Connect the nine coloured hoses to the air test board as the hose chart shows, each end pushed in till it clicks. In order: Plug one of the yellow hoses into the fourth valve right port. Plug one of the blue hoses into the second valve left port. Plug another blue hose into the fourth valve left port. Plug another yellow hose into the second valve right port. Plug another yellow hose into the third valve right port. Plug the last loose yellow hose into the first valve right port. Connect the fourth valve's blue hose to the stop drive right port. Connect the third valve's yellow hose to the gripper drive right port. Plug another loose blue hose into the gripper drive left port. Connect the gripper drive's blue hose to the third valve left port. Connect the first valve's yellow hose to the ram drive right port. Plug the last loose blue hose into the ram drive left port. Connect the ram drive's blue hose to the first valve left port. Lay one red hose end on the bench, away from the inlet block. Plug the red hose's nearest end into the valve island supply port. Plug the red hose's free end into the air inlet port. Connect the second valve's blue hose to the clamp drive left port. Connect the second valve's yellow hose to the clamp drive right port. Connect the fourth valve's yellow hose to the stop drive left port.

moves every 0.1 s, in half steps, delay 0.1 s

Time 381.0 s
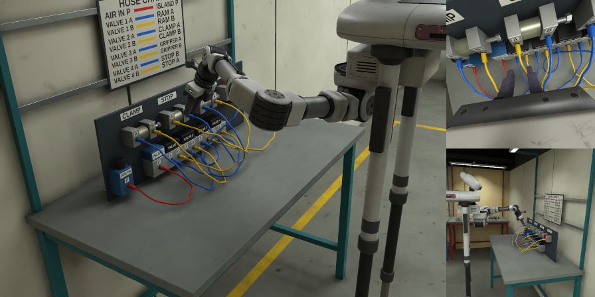C524 R468628621459586529557500582026e526596521

R585454444500500500540e563484443
R585458444500500500540e564490445
R583462446500500498533e565492450
R573466451
R561470461
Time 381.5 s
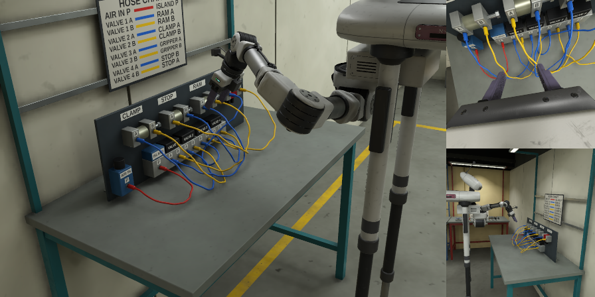C524 R490617607459586529557500582077e543593508

R544476471
R529480480
R515488489
hold
hold
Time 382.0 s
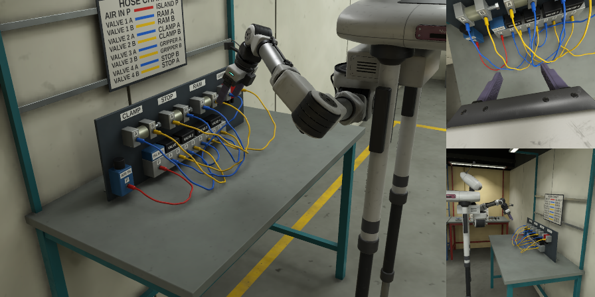C524 R497613602459586529557500582080e549593504

hold
hold
hold
hold
hold
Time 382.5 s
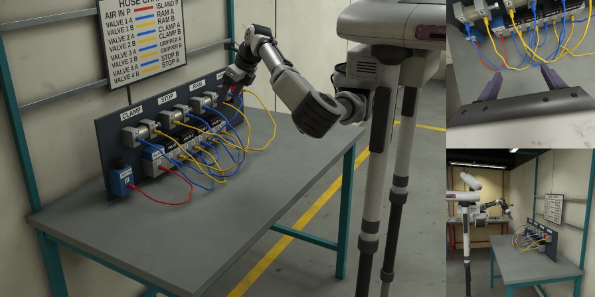C524 R497613602459587529557499582080e548593504

hold
hold
hold
hold
hold
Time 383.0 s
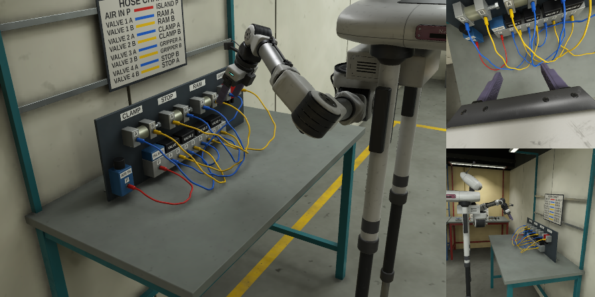C524 R497613602459587529557499582080e548593504

done
